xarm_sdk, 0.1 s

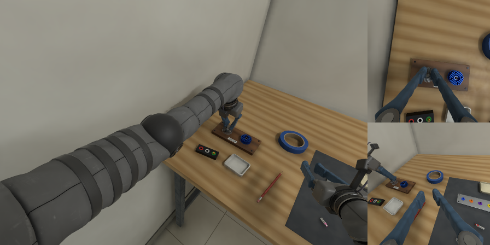R 563 -230 142, 87 13 -47, 14 -99 0, 22. L 768 39 55, 31 -14 -94, -38 -92 1, 12. Camera 119 35 639, 69 23 -68, 33 -94 1
right.set_servo_cartesian([563.2, -229.9, 141.7, -179.4, -61.8, 7.5])
right.set_gripper_position(151)
left.set_servo_cartesian([768.3, 39.2, 54.7, 179.5, -19.7, -22.2])
left.set_gripper_position(82)

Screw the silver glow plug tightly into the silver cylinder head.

right.set_servo_cartesian([563.1, -229.8, 141.7, -179.4, -61.8, 7.5])
left.set_servo_cartesian([768.7, 42.5, 53.5, 180.3, -22.6, 10.0])
